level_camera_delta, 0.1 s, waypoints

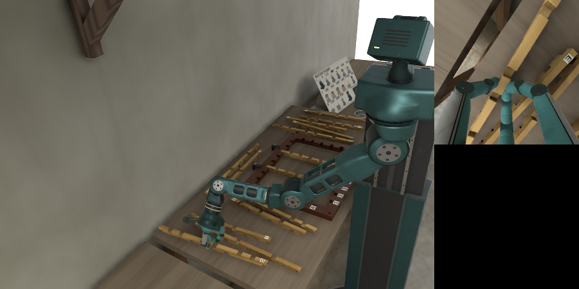R -148 1031 977, -12 99 6, 47 0 88, 7, tips 0 -23 152, 6 3 146, -5 3 151. Base. Camera 1072, -6 52 85, 99 12 0

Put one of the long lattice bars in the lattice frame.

R500478500500499500522t500535479i474485475m533480466 B501500500
